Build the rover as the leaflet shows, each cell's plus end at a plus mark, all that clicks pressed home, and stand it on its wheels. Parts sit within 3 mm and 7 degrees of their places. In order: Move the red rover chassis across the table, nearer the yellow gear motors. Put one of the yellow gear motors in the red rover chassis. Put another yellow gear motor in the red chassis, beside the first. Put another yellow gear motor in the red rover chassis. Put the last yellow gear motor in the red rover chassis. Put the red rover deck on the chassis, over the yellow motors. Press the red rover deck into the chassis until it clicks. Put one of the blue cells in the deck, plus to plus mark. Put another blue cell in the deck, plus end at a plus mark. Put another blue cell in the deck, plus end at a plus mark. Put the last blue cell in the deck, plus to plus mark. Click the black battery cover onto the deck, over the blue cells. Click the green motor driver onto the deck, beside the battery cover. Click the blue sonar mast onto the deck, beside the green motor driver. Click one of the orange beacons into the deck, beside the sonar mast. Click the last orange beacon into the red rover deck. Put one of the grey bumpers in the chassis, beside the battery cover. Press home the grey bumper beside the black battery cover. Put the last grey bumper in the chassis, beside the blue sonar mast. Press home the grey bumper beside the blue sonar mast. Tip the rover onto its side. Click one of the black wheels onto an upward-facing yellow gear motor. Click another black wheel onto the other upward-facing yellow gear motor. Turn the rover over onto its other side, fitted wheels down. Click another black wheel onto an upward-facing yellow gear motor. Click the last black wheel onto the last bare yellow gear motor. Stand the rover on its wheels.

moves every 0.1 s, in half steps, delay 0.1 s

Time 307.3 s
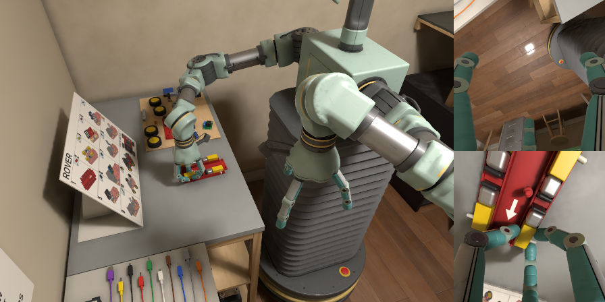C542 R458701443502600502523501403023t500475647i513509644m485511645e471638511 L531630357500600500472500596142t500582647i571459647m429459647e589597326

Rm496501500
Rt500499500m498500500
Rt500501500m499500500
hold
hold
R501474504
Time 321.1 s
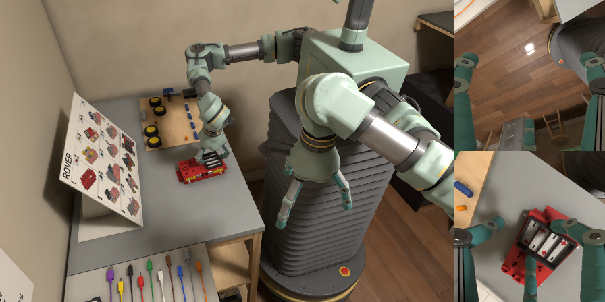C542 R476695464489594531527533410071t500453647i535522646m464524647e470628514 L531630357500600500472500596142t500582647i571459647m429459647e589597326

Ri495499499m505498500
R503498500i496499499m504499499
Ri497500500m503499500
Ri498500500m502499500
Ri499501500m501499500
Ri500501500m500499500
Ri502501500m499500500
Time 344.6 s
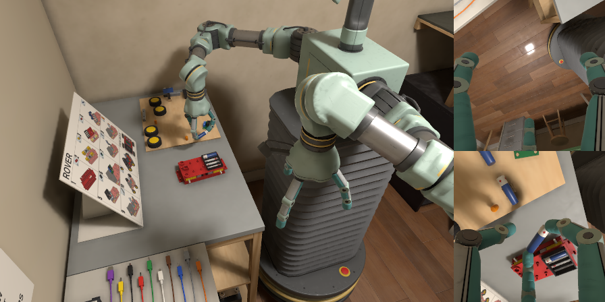C542 R467688483500600500566500425050t500470645i531515646m469515646e475627550 L531630357500600500472500596142t500582647i571459647m429459647e589597326

R546510396499564498500
R534532427499544498500
R519532462499526498500
hold
R505508497498504501500
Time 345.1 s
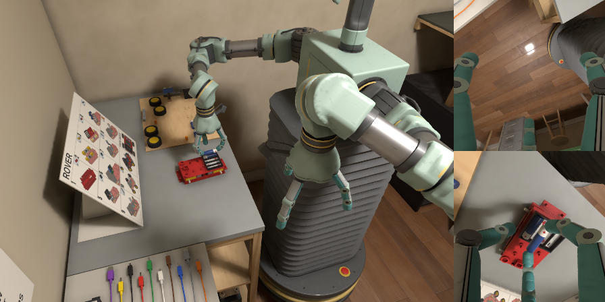C542 R475691465500600500535500406050t500470645i531515646m469515646e472633536 L531630357500600500472500596142t500582647i571459647m429459647e589597326

hold
R501498502
hold
hold
hold
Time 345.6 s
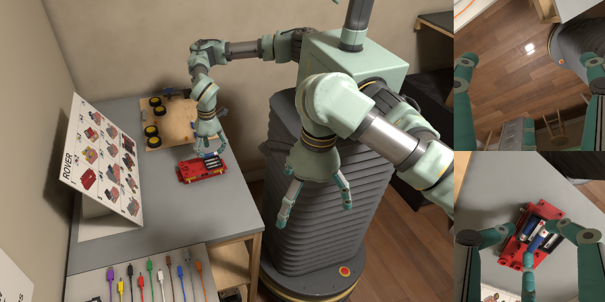C542 R475692465500600500535500406050t500470645i531515646m469515646e472634535 L531630357500600500472500596142t500582647i571459647m429459647e589597326

R501498504
R499498506
hold
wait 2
R503502500502502499500
R503506498500504497500
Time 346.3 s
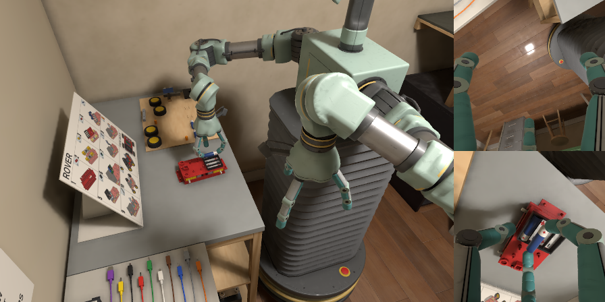C542 R474692465500600500535500406050t500470645i531515646m469515646e472634536 L531630357500600500472500596142t500582647i571459647m429459647e589597326

R503506498
R502504499
R501506502
R501512502
hold
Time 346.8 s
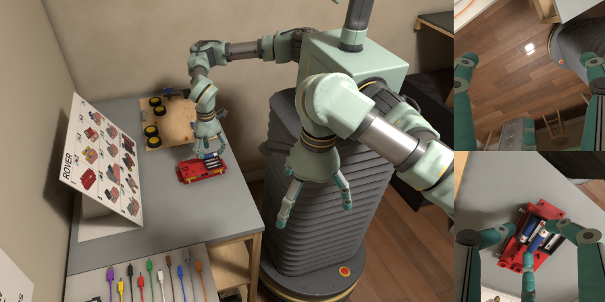C542 R475693465501600500533500406050t500470645i531515646m469515646e472635535 L531630357500600500472500596142t500582647i571459647m429459647e589597326

hold
hold
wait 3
R502498503
R501498504t500498500i496500499m504500499
Rt500493501i500503500m499503500
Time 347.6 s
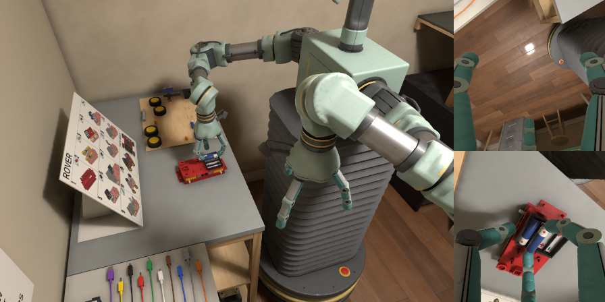C542 R475695465501600500533500406050t500470645i531515646m469515646e472636535 L531630357500600500472500596142t500582647i571459647m429459647e589597326

R500498507t500493501i502503500m498504500
Rt500490501i506506500m494506500
R500498507i506505500m494505500
Ri504503500m496503500
R499498506m499501500
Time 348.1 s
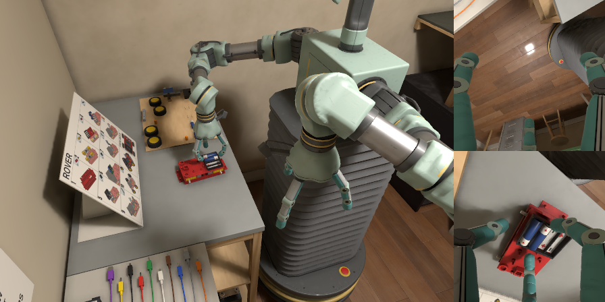C542 R474695466501600500533500406069t500458647i537522646m463522646e472636536 L531630357500600500472500596142t500582647i571459647m429459647e589597326

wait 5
R502496503
hold
hold
hold
R501498502
hold
hold
R503500500
hold
hold
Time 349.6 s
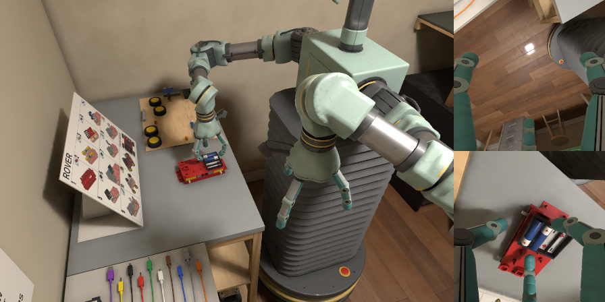C542 R474695466501600500533500406069t500458647i537522646m463522646e472636536 L531630357500600500472500596142t500582647i571459647m429459647e589597326

hold
R501476502
R499458506500496500500t500503500i497498500m503498500
R488452531500476500500t500505499i494496499m505496499
R475464562500452500500t500517495i480488494m520488494
R458482593498428501500t500505499i495497499m505497499
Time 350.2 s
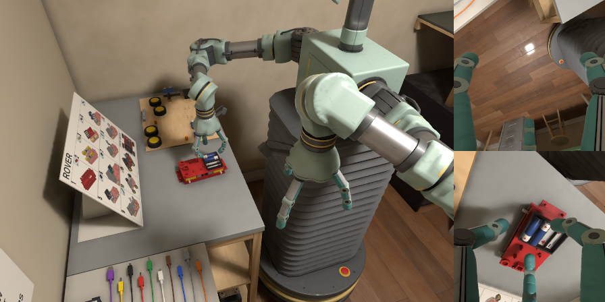C542 R473690468501600500539500408060t500462646i533519646m467519646e472631539 L531630357500600500472500596142t500582647i571459647m429459647e589597326

R449498615498410501500t500496502i505503502m496503502
R445506627498400501500
R443508631500396500500t500495501
R442510632500394500500
R442508632500394500500
